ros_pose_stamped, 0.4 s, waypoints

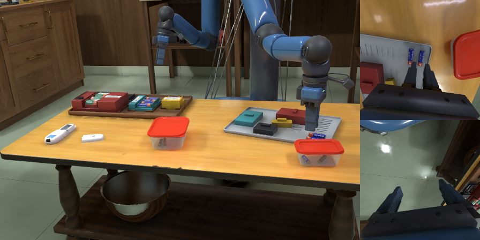R 387 -79 103, 25 11 -96, 11 98 14, 94. L 107 802 57, 1 -1 -100, 72 70 0, 20. Base. Camera 712 1750 505, -20 -91 -36, -97 24 -6
right_pose: {position: {x: 0.3874, y: -0.0789, z: 0.1026}, orientation: {x: 0.063, y: 0.989, z: 0.063, w: 0.121}}
right_gripper: {position: 0.0940}
left_pose: {position: {x: 0.1072, y: 0.8022, z: 0.0569}, orientation: {x: 0.389, y: 0.921, z: -0.004, w: 0.005}}
left_gripper: {position: 0.0205}
base: {forward: 0.0000, left: 0.0000, turn_left: 0.000}

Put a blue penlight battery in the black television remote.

right_pose: {position: {x: 0.3878, y: -0.0790, z: 0.1024}, orientation: {x: 0.063, y: 0.989, z: 0.063, w: 0.121}}
left_pose: {position: {x: 0.0998, y: 0.8116, z: 0.0569}, orientation: {x: 0.381, y: 0.925, z: 0.000, w: 0.001}}
base: {forward: 0.0003, left: 0.0000, turn_left: 0.000}
